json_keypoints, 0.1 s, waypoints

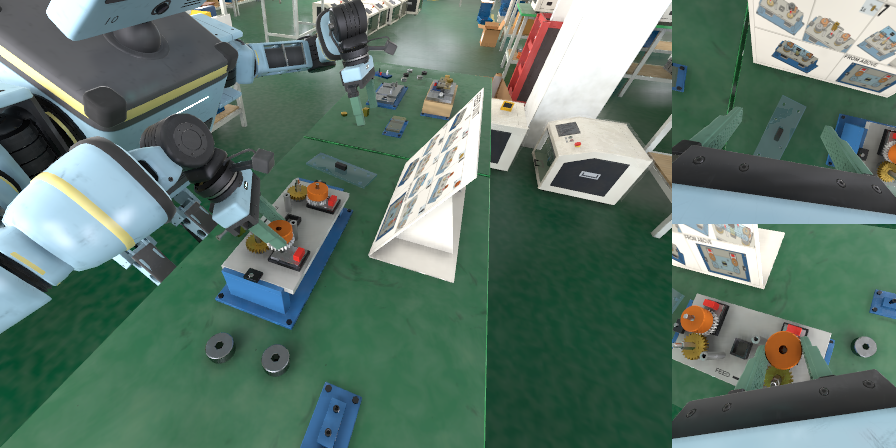R 457 -130 153, 46 27 -84, 50 -86 0, 46. L 480 320 197, 31 0 -95, 1 -100 0, 110. Base. Camera 683 -446 533, -25 68 -69, 93 36 2
{"right": {"points": [401.7, -162.5, 253.9, 440.7, -101.9, 152.6, 473.9, -158.6, 152.7]}, "left": {"points": [443.3, 320.1, 310.6, 481.5, 255.4, 196.6, 479.5, 385.4, 196.4]}, "base": [0.0, 0.0, 0.000]}

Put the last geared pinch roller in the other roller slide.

{"right": {"points": [400.6, -162.6, 250.5, 444.2, -107.8, 149.6, 470.3, -152.5, 149.9]}, "left": {"points": [443.1, 320.6, 310.5, 481.1, 255.5, 196.8, 479.8, 385.4, 196.2]}, "base": [0.3, 0.0, 0.000]}
